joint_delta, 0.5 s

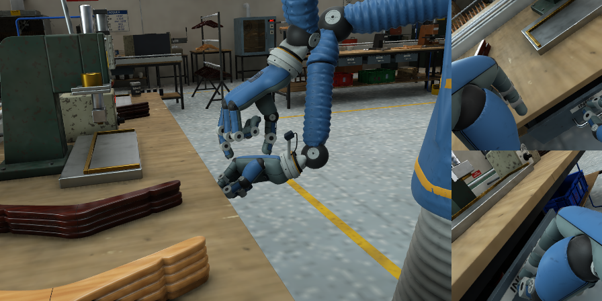R joints 86 -9 25 87 -4 65 45, 705 142 92, 40 79 -47, 89 -45 -1, 0, tips 26 64 197, 30 86 200, 11 71 110, -18 66 97. L joints 131 7 29 126 -105 -57 153, 568 204 272, 0 0 -100, -74 -67 0, 48, tips 27 -24 198, 26 -126 200, 10 -70 119, -18 -64 106. Torso joints 246. Camera 87 1095 563, 50 -82 -28, -86 -51 -5

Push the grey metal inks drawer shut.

R499495502490509494494500t500502499i500499500m500500500r500500500 L500500500500500500500499t500500500i500500500m500500500r500500500
